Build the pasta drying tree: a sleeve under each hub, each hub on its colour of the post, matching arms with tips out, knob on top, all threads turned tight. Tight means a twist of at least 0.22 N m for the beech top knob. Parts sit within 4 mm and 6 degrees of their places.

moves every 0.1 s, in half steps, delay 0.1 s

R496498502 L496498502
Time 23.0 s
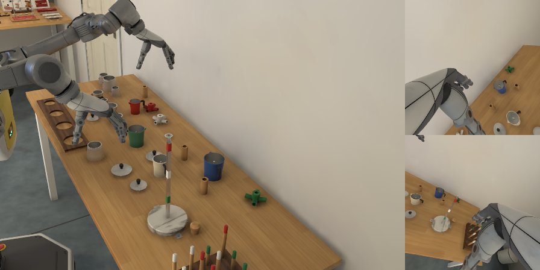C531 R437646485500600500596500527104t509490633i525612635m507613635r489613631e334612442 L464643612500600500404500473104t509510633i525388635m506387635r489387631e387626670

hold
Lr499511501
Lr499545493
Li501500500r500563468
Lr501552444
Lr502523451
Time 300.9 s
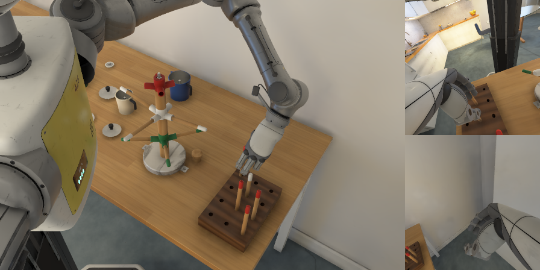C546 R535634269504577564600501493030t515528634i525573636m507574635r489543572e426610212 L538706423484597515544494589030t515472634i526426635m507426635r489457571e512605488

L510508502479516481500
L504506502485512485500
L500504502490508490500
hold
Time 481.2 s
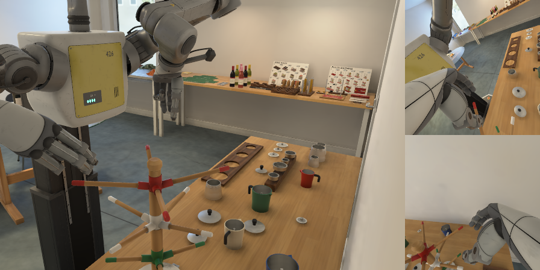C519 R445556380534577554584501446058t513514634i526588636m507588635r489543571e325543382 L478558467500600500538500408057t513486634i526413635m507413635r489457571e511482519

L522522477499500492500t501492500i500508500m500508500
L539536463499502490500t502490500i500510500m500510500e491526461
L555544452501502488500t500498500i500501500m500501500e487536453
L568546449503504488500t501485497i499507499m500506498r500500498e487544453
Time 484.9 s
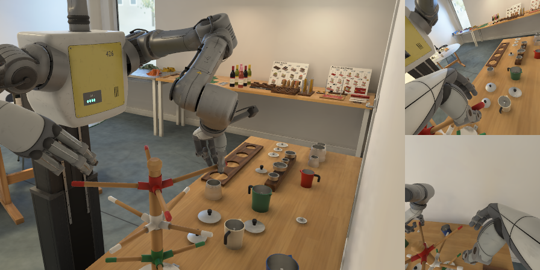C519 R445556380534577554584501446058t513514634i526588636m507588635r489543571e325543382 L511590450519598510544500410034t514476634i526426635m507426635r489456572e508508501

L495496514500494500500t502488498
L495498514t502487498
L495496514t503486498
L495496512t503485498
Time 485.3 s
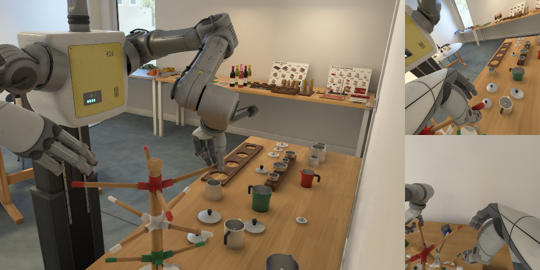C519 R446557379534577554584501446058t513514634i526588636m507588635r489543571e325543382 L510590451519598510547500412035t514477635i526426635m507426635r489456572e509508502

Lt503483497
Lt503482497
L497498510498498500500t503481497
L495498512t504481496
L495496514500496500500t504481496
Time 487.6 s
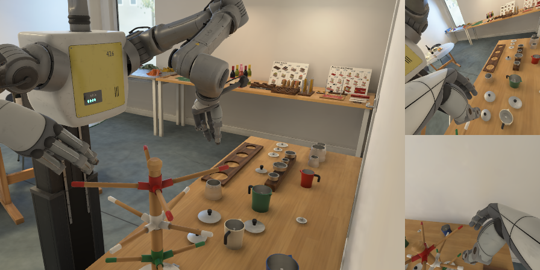C519 R446556380534577554584501446058t513514634i526588636m507588635r489543571e325543382 L509579475522597503538494408029t515471634i526426635m507426635r489456572e518492524

L494502536508502505500t500501500
L497502518506500502500e498500496
hold
L500498502502500500500
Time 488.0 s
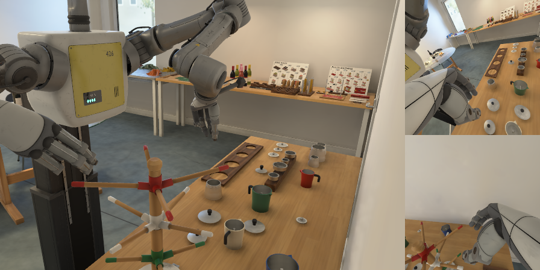C519 R445556380534577554584501446058t513514634i526588636m507588635r489543571e325543382 L508580483520598507538499407030t515472634i526426635m507426635r489456572e520491528

L500498502
hold
hold
L501500480
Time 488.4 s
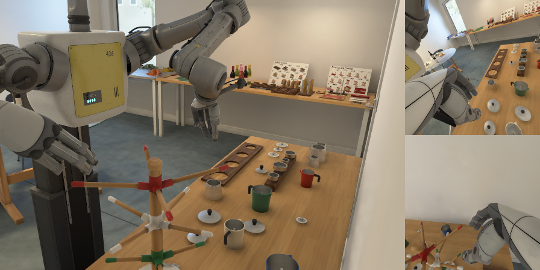C519 R445556380534577554584501446058t513514634i526588636m507588635r489543571e325543382 L508580483520598508538500407030t515472634i526426635m507426635r489456572e519491528

L505500452498502502500
L507500424
L508500408498504500500e469530424
L509496400e458528415
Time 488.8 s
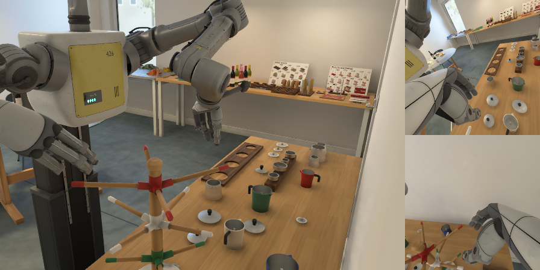C519 R445556380534577554584501446058t513514634i526588636m507588635r489543571e325543382 L509580471519598508537500407030t515472634i526426635m507426635r489456572e518494521

L509492402498504498500e454530417
L506490414498506498500e453532423
L505492430498506498500e456530435
L505496450498506498500
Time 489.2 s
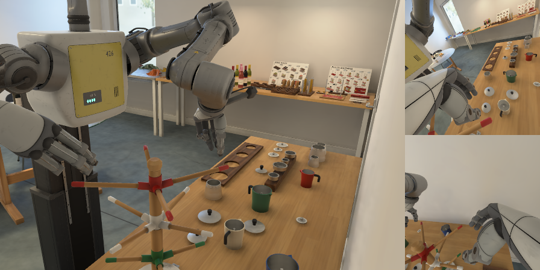C519 R445556380534577554584501446058t513514634i526588636m507588635r489543571e325543382 L511579452519598507534500406030t515472634i526426635m507426635r489456572e509500505

L502500470500506498500
L501502488
hold
hold
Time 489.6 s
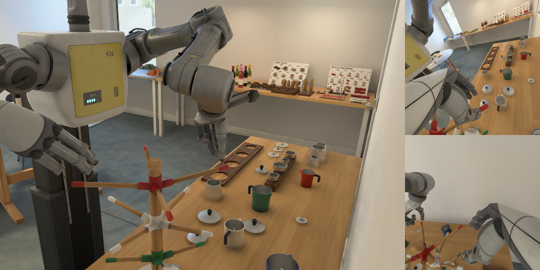C519 R445556380534577554584501446058t513514634i526588636m507588635r489543571e325543382 L512579445520598507531501405030t515472634i526426636m507426635r489456572e504504498

hold
hold
L500520502
L502540500498502498500
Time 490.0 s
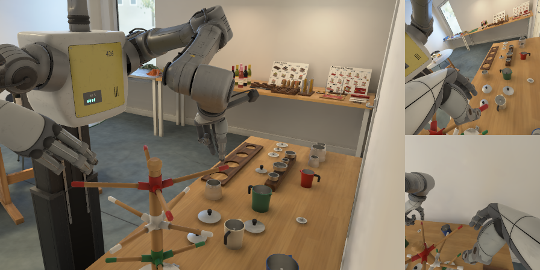C519 R445556380534577554584501446058t513514634i526588636m507588635r489543571e325543382 L512579445520598507531500405030t515472634i526426636m507426635r489456572e504503498

L504550498498504498500
L504544494500506498500e487532481
L505526490500508500500
L503508488500512500500
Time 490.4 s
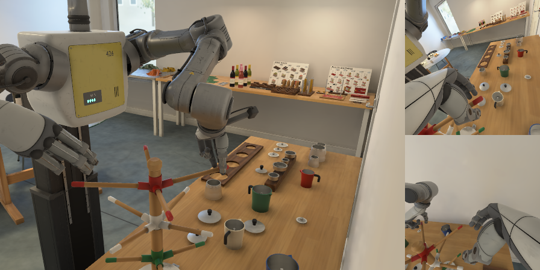C519 R446556380534577554584501446058t513514634i526588636m507588635r489543571e325543382 L513589444521598506528500404030t515472634i526426635m507426635r489456572e504510496

L501500490498512500500
L501498492498510500500
L501498492500508500500
L503498492500508498500
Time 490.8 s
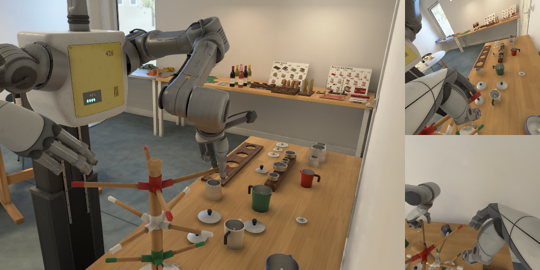C519 R445556380534577554584501446058t513514634i526588636m507588635r489543571e325543382 L514589441521598504521500402031t515472634i526426636m507426635r489456572e502511494

L501498492500508498500i500501500
L501498492498508500500m500501500
L501498492498506500500i499503499
L501498492500506500500i499505499m500503500
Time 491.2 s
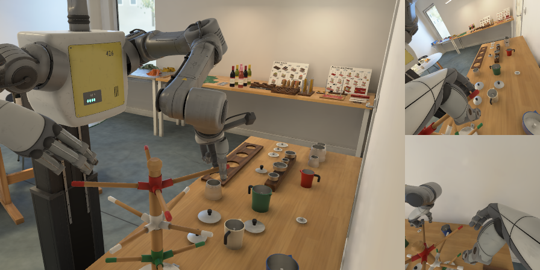C519 R445556380534577554584501446058t513514634i526588636m507588635r489543571e325543382 L514589439522598503516500401033t515472634i526423636m507424636r489456572e501512492

hold
L500496498i500508499m500504499
Li499509498m500505498
Li499510498
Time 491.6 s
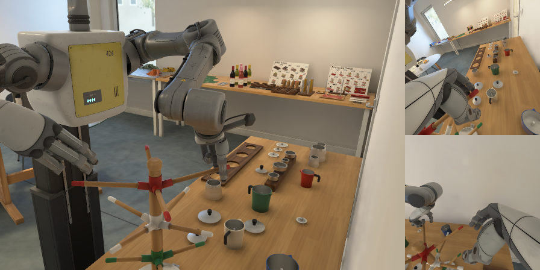C519 R445556380534577554584501446058t513514634i526588636m507588635r489543571e325543382 L514589438522598503514500401034t515472634i526422636m507424636r489456572e500513492

Li499510498m500505498
L500496498498502500500i499510498m500505498
Li499511498
Lm500505498
Li499511497
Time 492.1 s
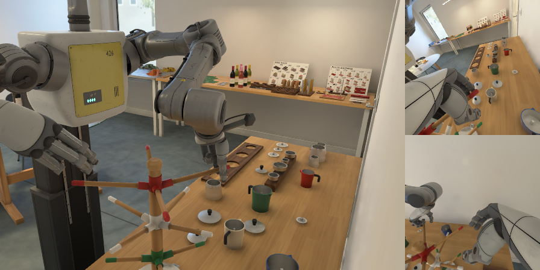C519 R445556380534577554584501446058t513514634i526588636m507588635r489543571e325543382 L514590438521598502513500401032t515472634i526424636m507425635r489456572e500513492

Li499511497
Li499512497m500505498
Lm500505499
L497494508500494498500
L495492516500488498500i499512498
L494486522500484500500
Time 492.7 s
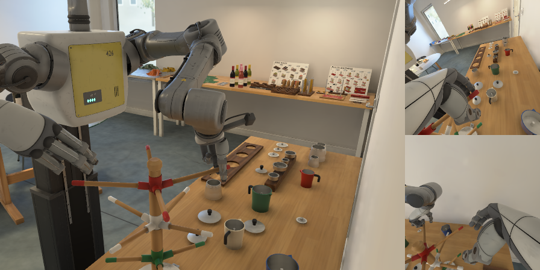C519 R445556380534577554584501446058t513514634i526588636m507588635r489543571e325543382 L514590439522597503515499401029t515472634i526427635m507428635r489456572e500513492

L494474526500484500500
L488450527496488500500i499506498m499501500e511456521
L478430529494494498500i499504498m499499500
L455438549494498496500i500495501m500496501
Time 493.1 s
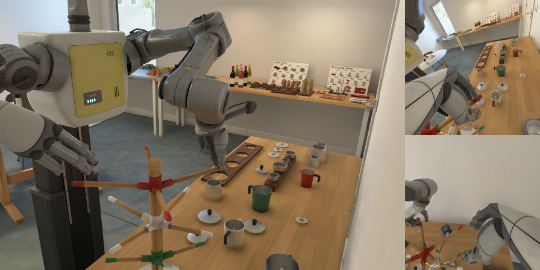C519 R446557379534577554584501446058t513514634i526588636m507588635r489543571e325543382 L513583443522597503524497403023t515472634i525436633m506430634r489456572e503507496

L435456572494498498500i501492502e523436550
L430468585i501492502e521440552
L432468586e513448543
L439470576504500502500e508460535
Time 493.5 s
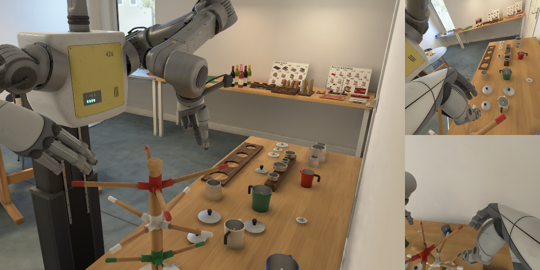C519 R445556380534577554584501446058t513514634i526588636m507588635r489543571e325543382 L500574456525597499525493403029t515472634i526428635m507427635r489456572e508493507

L447474567508500505500e504472524
L463480548510500507500
L478486529508500507500
L491494515
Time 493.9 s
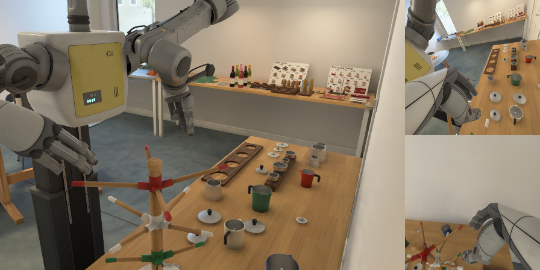C519 R445556380534577554584501446058t513514634i526588636m507588635r489543571e325543382 L491570467523597503524498403030t515472634i526427635m507427635r489456572e509486513

hold
L498498506502500500500
hold
hold
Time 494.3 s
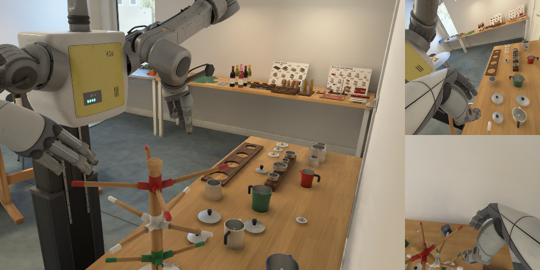C519 R446556380534577554584501446058t513514634i526588636m507588635r489543571e325543382 L490569469521598505524499403030t515472634i526427635m507427635r489456572e509485514

hold
hold
hold
hold
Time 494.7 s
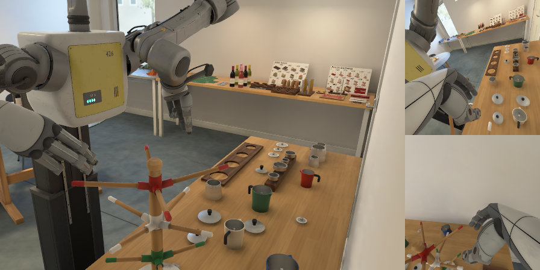C519 R445556380534577554584501446058t513514634i526588636m507588635r489543571e325543382 L490569468522598505524500403030t515472634i526427635m507427635r489456572e509485513

hold
hold
hold
hold
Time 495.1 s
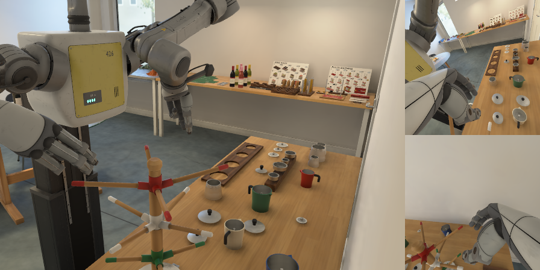C519 R445556380534577554584501446058t513514634i526588636m507588635r489543571e325543382 L490569469521598505524500403030t515472634i526427635m507427635r489456572e509485513

done
